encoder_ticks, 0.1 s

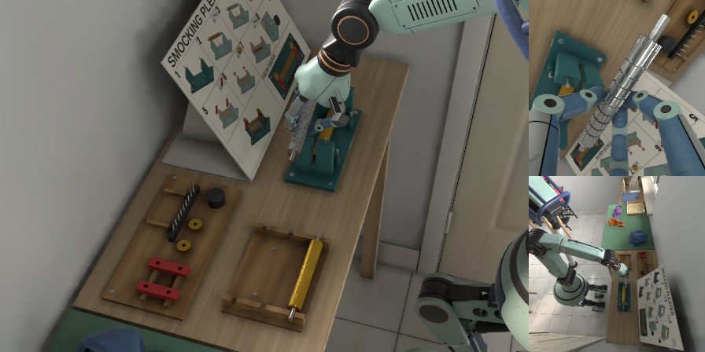R joints 1 -11 115 4 41 -6, 444 4 150, 37 4 -93, 93 4 37, 17, tips 0 -23 146, 10 9 148, -9 9 147. Torso joints 81. Base. Camera 171 927 1051, 24 -64 -73, -95 -31 -4
2059,1927,3354,2093,2516,1980,17,0,-23,146,10,9,148,-9,9,147,81,0,0,2048

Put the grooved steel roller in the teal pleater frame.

2149,1958,3304,2124,2607,1897,2,0,-4,137,4,-2,144,-3,-2,142,81,0,0,2048
